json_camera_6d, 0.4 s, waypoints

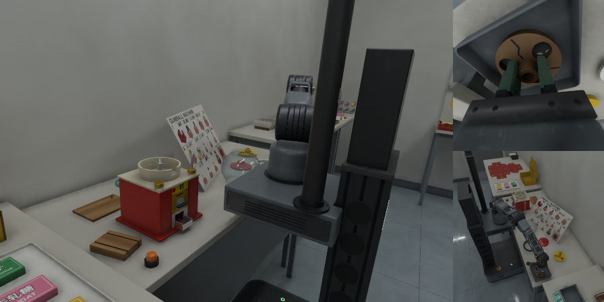R 334 16 1520, -5 96 28, -72 16 -68, 29. Base. Camera 464, 5 -96 -29
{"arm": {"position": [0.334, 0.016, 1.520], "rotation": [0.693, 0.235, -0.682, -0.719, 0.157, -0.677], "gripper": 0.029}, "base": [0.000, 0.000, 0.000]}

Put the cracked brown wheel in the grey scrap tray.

{"arm": {"position": [0.333, 0.017, 1.520], "rotation": [0.694, 0.233, -0.681, -0.718, 0.152, -0.679], "gripper": 0.048}, "base": [0.000, 0.000, 0.000]}
